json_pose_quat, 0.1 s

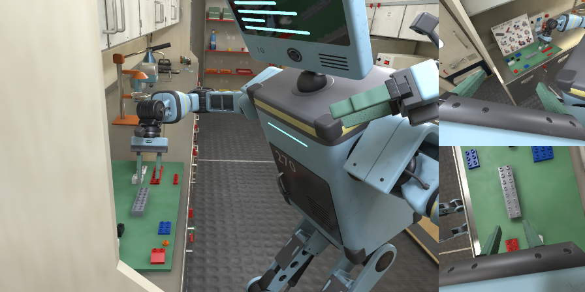R 456 -291 63, 14 38 -91, 94 -34 1, 45. L 252 262 417, 64 -59 -50, -77 -53 -36, 110. Base. Camera 619 610 551, -38 -84 -39, -92 39 5
{"right": {"position": [0.456, -0.291, 0.063], "rotation": [0.118, -0.800, -0.562, -0.173], "gripper": 0.045}, "left": {"position": [0.252, 0.262, 0.417], "rotation": [0.078, 0.722, -0.480, 0.493], "gripper": 0.110}, "base": [0.000, 0.000, 0.000]}

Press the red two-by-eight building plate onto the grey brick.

{"right": {"position": [0.436, -0.334, 0.063], "rotation": [0.119, -0.800, -0.564, -0.168]}}
